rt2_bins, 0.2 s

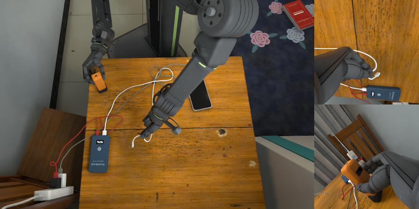R 355 255 731, 12 97 -20, 99 -11 3, 31, tips 13 15 105, 20 59 106, 6 58 106, -8 34 54, -18 33 49. L 314 540 735, 87 10 -49, 46 20 86, 0, tips 12 -34 106, 18 -41 105, 3 -42 106, -8 -36 47, -18 -35 43. Base. Camera 364 714 1551, -17 -29 -94, -85 53 0

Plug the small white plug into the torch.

0 128 128 128 128 128 128 205 128 128 128 128 128 128 128 128 128 128 128 128 128 128 128 127 127 126 127 128 90 255 128 128 128 128 128 128 128 128 128 128 128 128 128 128 128 128 128 128
